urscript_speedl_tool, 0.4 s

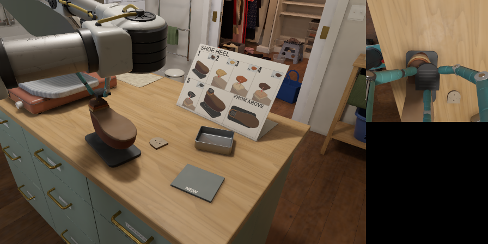R -269 363 806, 0 100 1, 98 -1 21, 46, tips 0 -28 199, 26 15 199, -25 15 199. Base. Camera 543, 2 51 86, 100 -4 0

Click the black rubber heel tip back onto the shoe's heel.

speedl(in_tool([-0.007, -0.011, 0.007, 0.00, 0.00, 0.00]), a=5)
rq_move(210)
set_thumb([0.000, 0.000, 0.000])
set_index([0.000, 0.000, 0.000])
set_middle([0.000, 0.000, 0.000])
set_base([0.000, 0.000, 0.000])
